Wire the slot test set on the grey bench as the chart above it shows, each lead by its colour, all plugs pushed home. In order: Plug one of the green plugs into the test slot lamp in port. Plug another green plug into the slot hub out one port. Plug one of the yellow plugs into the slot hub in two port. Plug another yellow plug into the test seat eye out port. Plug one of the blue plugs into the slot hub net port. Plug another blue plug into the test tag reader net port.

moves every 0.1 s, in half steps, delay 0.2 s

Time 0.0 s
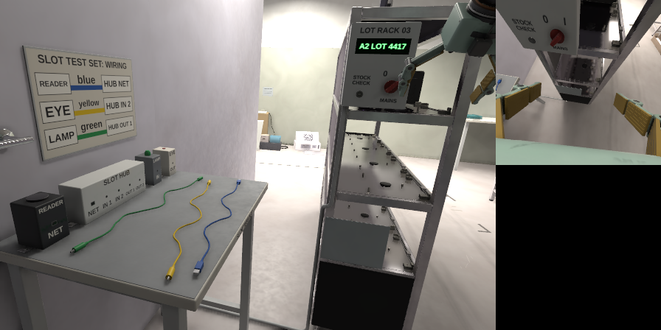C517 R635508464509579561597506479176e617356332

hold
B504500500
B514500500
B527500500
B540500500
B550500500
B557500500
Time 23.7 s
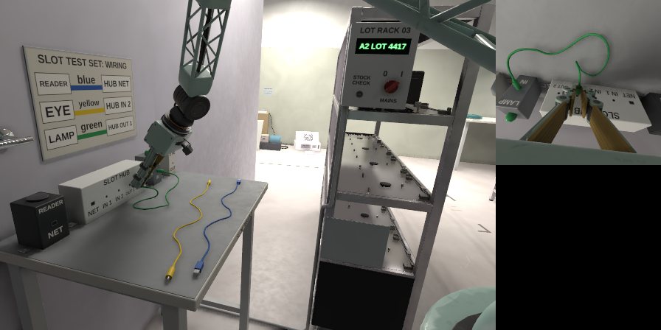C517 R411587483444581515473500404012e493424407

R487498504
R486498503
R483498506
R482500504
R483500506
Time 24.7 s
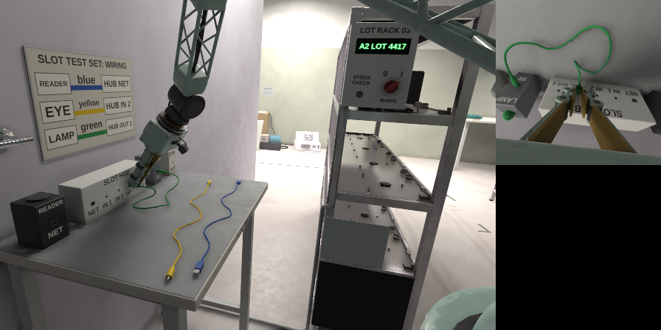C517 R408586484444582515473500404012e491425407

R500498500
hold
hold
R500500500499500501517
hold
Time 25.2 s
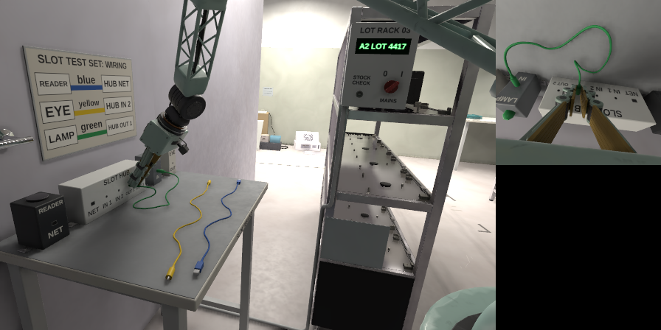C517 R408586484442580517473501404012e492425407

hold
hold
R501496499
R511484494501496499500
R524472487504492499500
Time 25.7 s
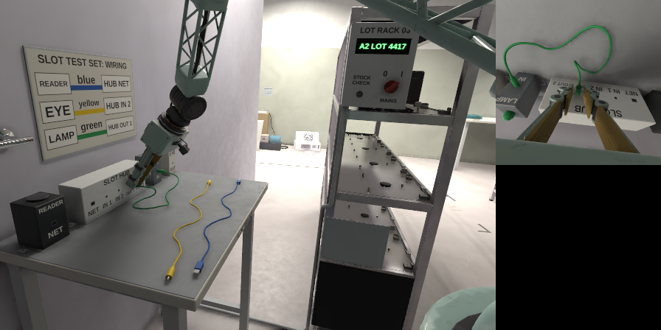C517 R408586484443581515473500404029e492425407

R539466469506480497500
R549470450506468494500
R552482439506462491500
R549496430503460491500
R543504427500458492500
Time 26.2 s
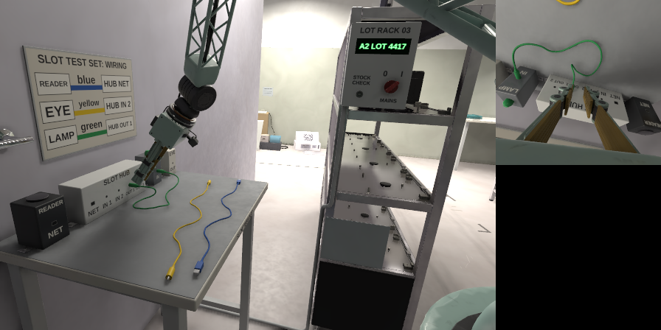C517 R419579474444582509493507400029e498415404

R545506426498458490500
R545504426500458492500
R545504426499458493500
R545506426499458493500
R543506427497458492500
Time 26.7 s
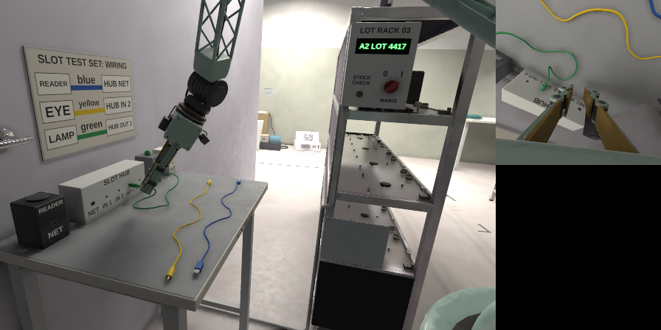C517 R430579455449586493530510405029e503409402

R542504429496458493500
R543504430497458494500
R543504430496458496500
R545504429494458494500
R542504432494458494500
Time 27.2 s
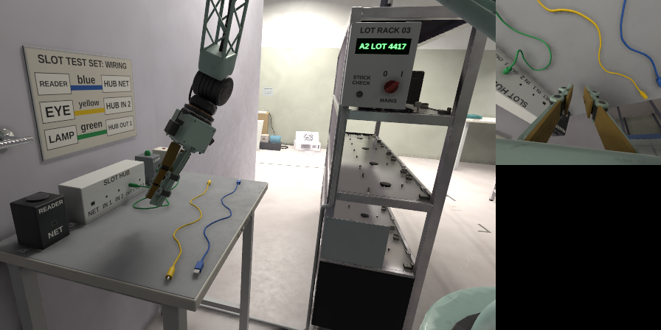C517 R441580436458588476562509422029e504406400

R540504430493458496500
R542504432493458496500
R542506435493458496500
R540504433493458496500
R539506435491458494500
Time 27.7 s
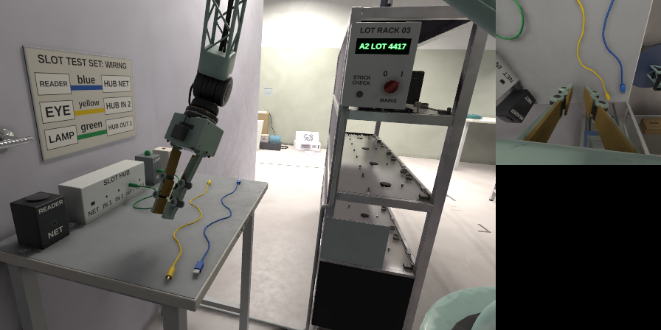C517 R452581418471588461586506450029e503405398

R538510436490458496500
R532518439490458496500
R522526446489462494500
R514532455489464494500
R507530470491472497500
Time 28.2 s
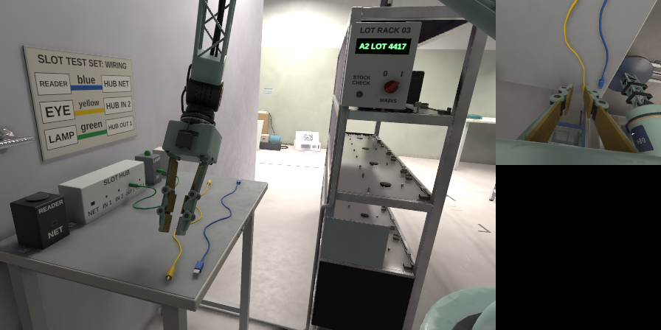C517 R461585402489585449599502483029e497408397

R503522483494484497500
R501508493499492499500
hold
hold
hold
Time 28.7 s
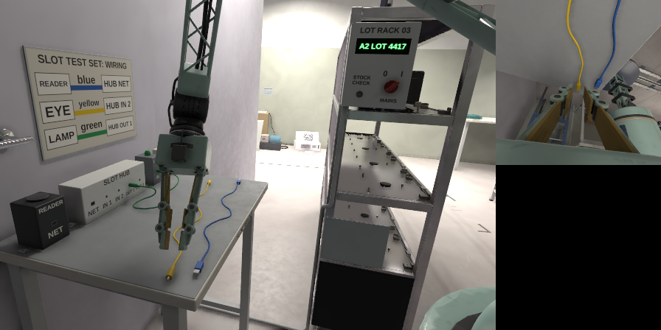C517 R462589397498583444600500497029e491413399

R499510496
R500518489
R500528483
R501530479500498500500
R498530479
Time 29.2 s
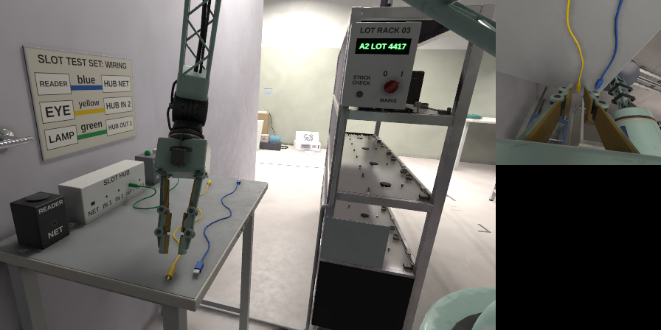C517 R462593395499583444600500497029e489416399

R498526482
R500518489500500500500
R501510493
hold
hold
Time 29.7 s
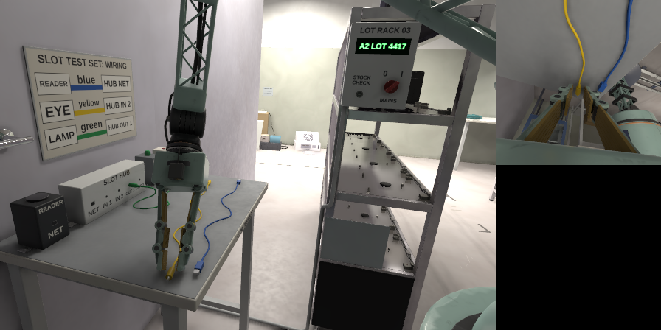C517 R462598391499583444600500498029e487419400

hold
R500500500500500500471
hold
hold
hold
hold
